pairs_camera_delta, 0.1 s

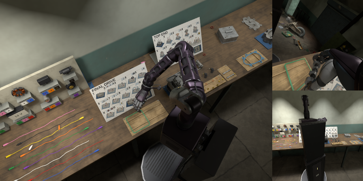R 39 93 1352, -6 62 78, -54 64 -55, 81, tips 13 -10 103, 19 96 100, 3 93 104, -10 90 102, -24 88 86. Base. Camera 1407, -5 -48 -88

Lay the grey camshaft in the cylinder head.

position x=+37 y=-37 z=-4 rotation rx=+1.0 ry=+2.0 rz=+2.8 grip=-4 thumb thumb_x=-2 thumb_y=+21 thumb_z=+2 index index_x=-2 index_y=-12 index_z=+4 middle middle_x=+1 middle_y=-10 middle_z=+1 ring ring_x=+0 ring_y=-5 ring_z=+1 little little_x=+0 little_y=+0 little_z=+0 | base forward=+0 left=+0 turn_left=+0.0
